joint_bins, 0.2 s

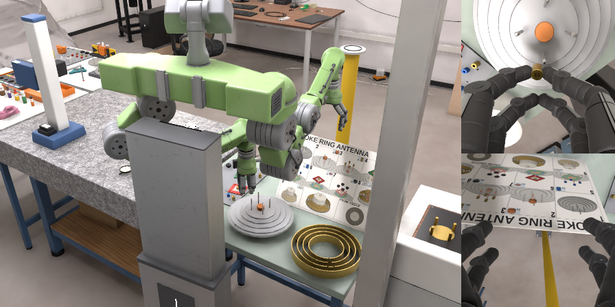R joints 2 26 84 7 112 157 20, 590 -214 345, 0 0 -100, 0 100 0, 100, tips 18 -58 146, 18 58 147, -18 58 147, -18 -58 147. L joints -45 -50 87 74 56 -144 139, 294 -13 157, 1 1 -100, -79 -61 -1, 8, tips 18 11 147, 18 -14 146, -18 -5 146, -18 7 146. Torso joints 830. Base. Camera -971 -641 1139, 76 41 -50, 47 -88 -2

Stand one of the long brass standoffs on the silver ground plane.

128 128 128 128 128 128 128 203 128 128 128 128 128 128 128 128 128 128 128 128 126 127 129 127 128 129 132 0 128 128 128 128 128 128 128 128 128 128 128 128 128 128 128 128
